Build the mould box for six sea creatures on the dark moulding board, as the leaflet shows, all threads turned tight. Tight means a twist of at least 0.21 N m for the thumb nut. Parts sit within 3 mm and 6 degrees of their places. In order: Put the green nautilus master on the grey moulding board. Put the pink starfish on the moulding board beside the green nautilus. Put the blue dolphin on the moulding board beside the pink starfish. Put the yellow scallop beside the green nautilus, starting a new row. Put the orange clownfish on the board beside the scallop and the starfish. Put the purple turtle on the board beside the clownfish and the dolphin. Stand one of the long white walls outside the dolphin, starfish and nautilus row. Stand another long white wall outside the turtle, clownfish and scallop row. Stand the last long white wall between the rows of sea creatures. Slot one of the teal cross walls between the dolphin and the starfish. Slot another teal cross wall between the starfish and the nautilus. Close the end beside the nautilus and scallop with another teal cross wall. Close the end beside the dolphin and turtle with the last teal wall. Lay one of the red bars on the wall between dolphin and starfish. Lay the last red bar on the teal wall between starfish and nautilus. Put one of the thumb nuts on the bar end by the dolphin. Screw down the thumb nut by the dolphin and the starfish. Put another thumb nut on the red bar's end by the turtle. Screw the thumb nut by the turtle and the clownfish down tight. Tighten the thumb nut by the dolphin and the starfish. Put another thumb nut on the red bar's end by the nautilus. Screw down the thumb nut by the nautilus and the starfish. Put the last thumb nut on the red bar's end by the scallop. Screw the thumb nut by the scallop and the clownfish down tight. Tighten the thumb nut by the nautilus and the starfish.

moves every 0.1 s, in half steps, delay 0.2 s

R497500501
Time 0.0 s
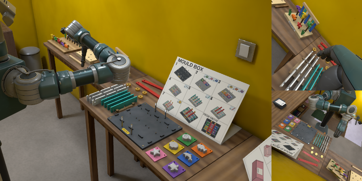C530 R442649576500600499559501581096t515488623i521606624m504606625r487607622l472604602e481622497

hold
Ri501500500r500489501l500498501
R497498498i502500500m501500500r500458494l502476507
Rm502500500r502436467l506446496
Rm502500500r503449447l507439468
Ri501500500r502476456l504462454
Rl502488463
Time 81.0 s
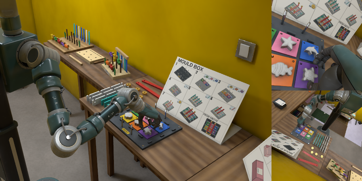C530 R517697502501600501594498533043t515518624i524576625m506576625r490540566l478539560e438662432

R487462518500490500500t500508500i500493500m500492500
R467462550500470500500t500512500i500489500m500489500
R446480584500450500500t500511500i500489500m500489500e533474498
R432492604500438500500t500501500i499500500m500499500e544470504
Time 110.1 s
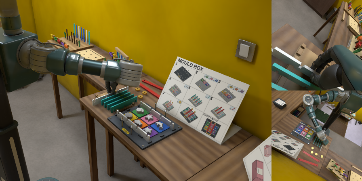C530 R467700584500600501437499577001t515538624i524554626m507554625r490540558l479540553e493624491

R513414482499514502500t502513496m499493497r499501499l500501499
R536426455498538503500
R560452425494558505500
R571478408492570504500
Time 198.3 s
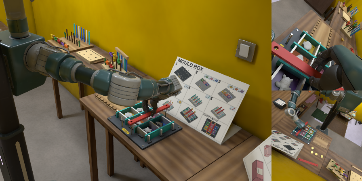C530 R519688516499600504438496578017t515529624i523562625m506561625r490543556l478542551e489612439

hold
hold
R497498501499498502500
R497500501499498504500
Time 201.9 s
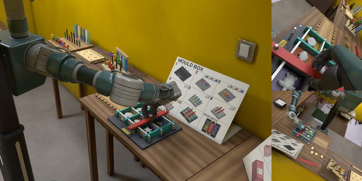C530 R519695517498600503437497578024t515527625i523566625m506565626r490543556l478542551e491615442

Rt500495499l500499503
Rr500501503l500500502
Rt500498500r500500502
Rr500500502l501500502
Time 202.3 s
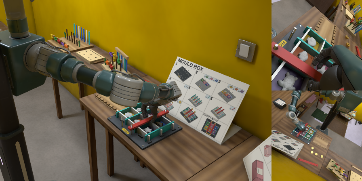C530 R519695517498600503437497578036t515520624i523571625m506571626r490541563l478540556e491615442

Rt500501500
Rt500501500l500500502
R497496501t500502500r500499501
R495478504t500502501l500500501
R488456514
R472444544501502498500t500501500
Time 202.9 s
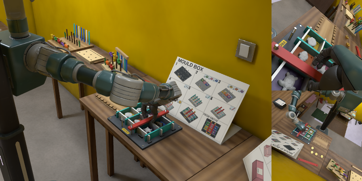C530 R519695517498600503437497578036t515520624i523571625m506571626r490540566l478540559e491615442

R460448579500506500500t500501500l501499501
R471468609498522499500
R495490623498538499500e528520554
R515508625501548498500e530518565
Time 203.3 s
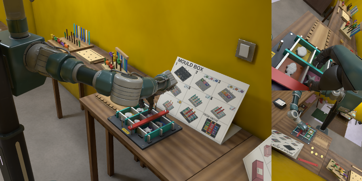C530 R514685527498600503440497580034t515522625i523571625m506571626r490540566l479539560e491614442

R528516624501554498500
R530520621501556498500
R531522624499556497500
R531520624499556497500
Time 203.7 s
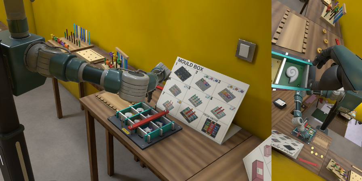C530 R518687552499600503469497595034t515522625i523571625m506571626r490540566l479539560e497618455

R533520625502558497500
R532520622502558497500e512510608
R532520622502558497500
R534518623501558496500
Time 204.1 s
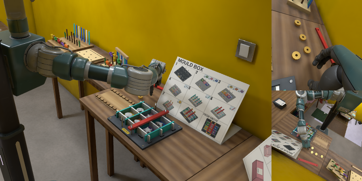C530 R524691577500600503507497600034t515522625i523571625m506571626r490540566l479539560e501623473

R535520622501558496500
R535518622502556497500
R532520615502554497500
R524522595501544498500e451520629
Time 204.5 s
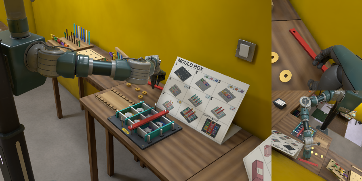C530 R531695601501600503544497590034t515522625i523571625m506571626r490540566l479539560e501625498

R516524567499534497500
R512520532
R504514508499508497500
R501506496501502498500
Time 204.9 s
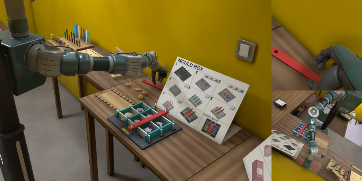C530 R536700619501600503567497574034t515522625i523571625m506571626r490540566l479539560e493629522

hold
hold
hold
hold
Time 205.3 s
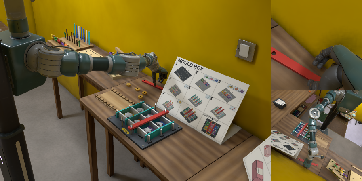C530 R537701619502600503568496573034t515522625i523571625m506571626r490540566l479539560e491630525

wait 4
R497518498
R497534498
R497538498
R498522499
R496510499
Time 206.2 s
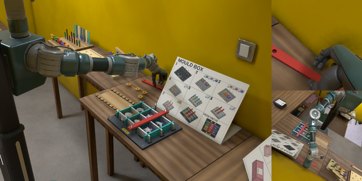C530 R537705619502600503568496573034t515522625i523571625m506571626r490540566l479539560e490632526

R495504497
hold
hold
Rt500503500i500498501m500496500
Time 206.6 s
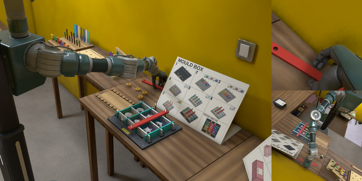C530 R537707619502600504568496573034t515522625i523571625m506571626r490540566l479539560e489634527

Rt500505500i500496500m500494499
Ri500495500m500494499
Rt500506500i500494500m500494500
Rt500506500m500495500
Rt500507500i500495500m500501500
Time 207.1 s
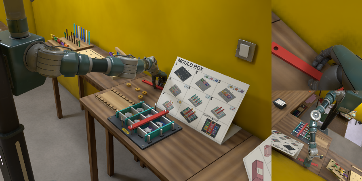C530 R537707619502600503568496573028t515524625i523568625m506566625r490540566l479539560e489634527

Rt500507500i500494500
Rt500507499i500494500
Rt501506498i500498499m500498499
Rt501512497i499496498m500494499r500500498l500501498
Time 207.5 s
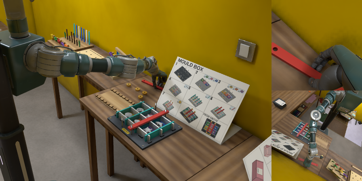C530 R537707619502600503568496573021t515527625i523562626m506565625r490540566l479539560e489634527

Rt502518495i499494497m499492498r500500497l500500497
Rt502518495i499492497m499493498l501500497
Ri499491497r500500497l501500497
Rt502517495r500500497
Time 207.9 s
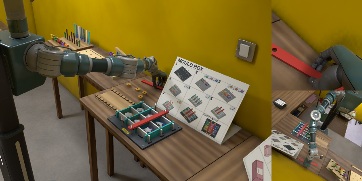C530 R537707619502600503568496573018t515529625i524562625m506562625r490540564l479539558e489634527

Rl500500498
Rr500500497l500500498
hold
Rm500493497r500501497l500501498
R497498498
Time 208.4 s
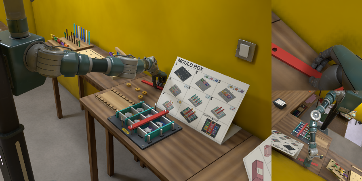C530 R537707619502600503568496573017t515530625i524561625m506562625r490540560l479539554e489634527

R497486498
R489470485501490498500r500501498l500501499
R475454463501476498500
R455452432500458500500e553464396
R439458409500444500500r499501499l500501499
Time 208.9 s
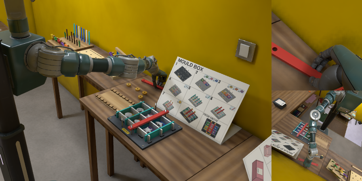C530 R536705619502600503567496574017t515530625i524561625m506562625r490541557l479540552e490633525

R428464397497434501500
R424468396497430501500
R423468398499430502500
R425470397499430502500
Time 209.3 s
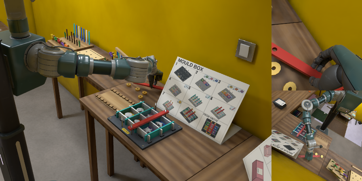C530 R526697603502600504538496593017t515530625i524561625m506562625r490542556l478542551e500626501

R425470394499430502500e500484402
R425468397499430502500
R429466395499430502500
R436468392499434502500
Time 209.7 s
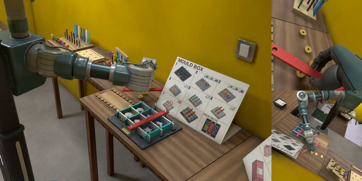C530 R512692582502600504491496600017t515530625i524561625m506562625r490542556l478542551e502623479

R455474386499444502500
R481482380499460502500
R511490376501476503500
R531494378
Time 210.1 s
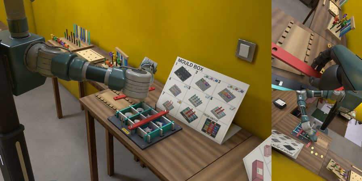C530 R500686561501600504450497587017t515530625i524561625m506562625r490542556l478542551e499620463

R535500393
R530508418499498502500
R518514449
R508512479
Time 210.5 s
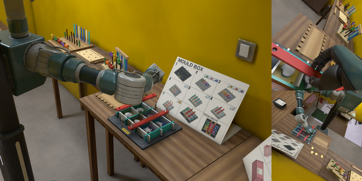C530 R505685538500600505442496581017t515530625i524561625m506562625r490542556l478542551e493615446

R499508494
hold
hold
hold
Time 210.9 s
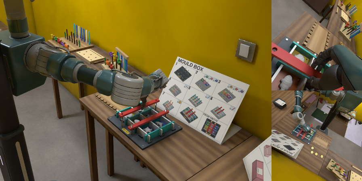C530 R507688531500600504441496581017t515530625i524561625m506562625r490542556l478542551e491614443

R497500501
R497500501501502498500
R497502501
R496502499
R496504499
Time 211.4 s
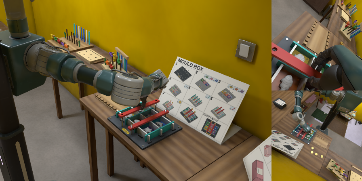C530 R507688531500600504441497581017t515530625i524561625m506562625r490542556l478542551e491614443

hold
R497502501
R498502499
R498502499
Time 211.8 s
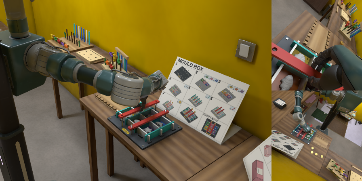C530 R507689531500600504442497581017t515530625i524561625m506562625r490542556l478542551e491615443

R497502501
hold
hold
hold
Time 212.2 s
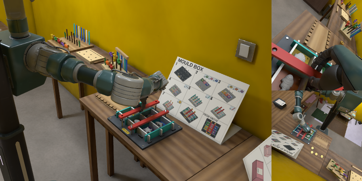C530 R507690531500600504442497581017t515530625i524561625m506562625r490542556l478542551e491615443

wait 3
R497498501
hold
hold
R497504501501500498500
R497510501
R496516499
R496516499
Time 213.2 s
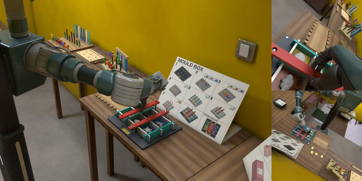C530 R507691531501600505442497581017t515530625i524561625m506562625r490542556l478542551e491615443

R497512501
R497508501
R498506499
R497506498
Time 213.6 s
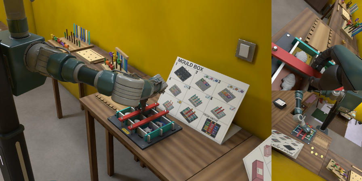C530 R507694532501600505442497581017t515530625i524561625m506562625r490542556l478542551e492616444

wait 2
R497500501t502512497i498493498m500494498r500501500
Rt501504499i499498499m500498499
Rt500499500i500501500m500501500r500499500
Rt500499500i501501500r500499500
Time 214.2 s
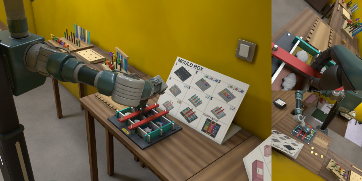C530 R507695531501600505442497581017t515530625i524562625m506562625r490542556l478542551e492616444

Rt500498500i501502500m500502500
Rt500498500i500502500m500502500
Rt500494500i500506500m500506500r500500501l500499501
Rt500492500i500507500m500507500r500499504
Ri500506500m500505500l501498505
Rt500494500r500499507l501499503
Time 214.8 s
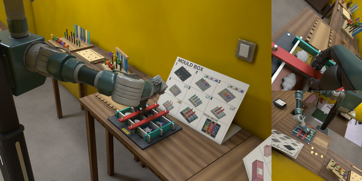C530 R507695532501600505442497581026t515526624i524567625m506567625r490541557l478541551e492616444

Rl501499506
Rr500500504
Rr500500502l500499504
Rt501499500r500500502
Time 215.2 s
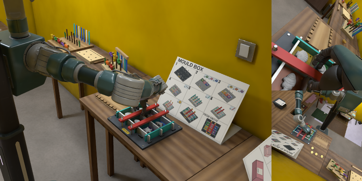C530 R507695532501600505442497581036t515520624i524571625m506571625r490540564l479540557e492616444

Rt501500500
Rt501501500
R497488501t501497500i500504500m500504500
R498466503t500496500
R498456528t500498500
R500468570500502500500
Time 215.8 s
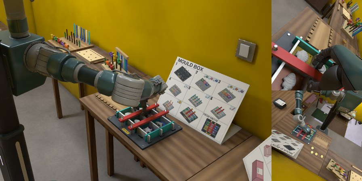C530 R507695531501600505442497581037t515520624i524572625m506572625r490540566l478539560e492616444

R502492606t500501500e536524578
R504510624497502501500
R503518626497502498500
R499524624498504499500
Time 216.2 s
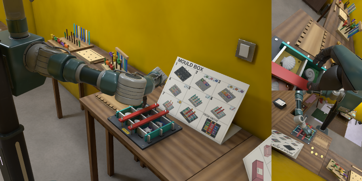C530 R508689543500600505442496582042t515517624i524575625m506575625r490540566l478539560e495618452

R500524622498504499500
R500524622e509528623
R500526609498502499500
R501526583
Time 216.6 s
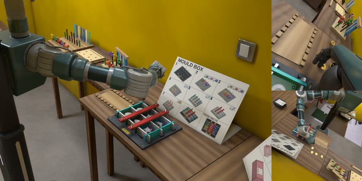C530 R509694568500600502444498583042t515518624i524575625m506575625r490540566l478539560e501625474

R500524549
R498516520
R498508503
hold
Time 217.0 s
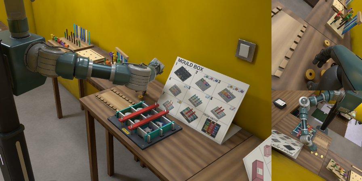C530 R510699586500600501445499583042t515518624i524575625m506575625r490540566l478539560e501629493

hold
hold
R497516501
R498532499
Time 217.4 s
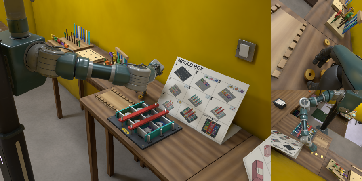C530 R510700586500600502445499583042t515518624i524575625m506575625r490540566l478539560e500630493

R497536498
R498524499
hold
R497504501
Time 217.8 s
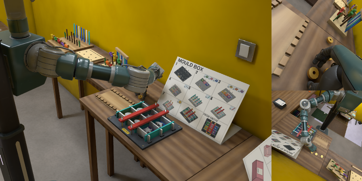C530 R510706586500600502445499583042t515518624i524575625m506575625r490540566l478539560e500632495

hold
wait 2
Rt500505500i500495500m500496500
hold
Ri500495500m500496500
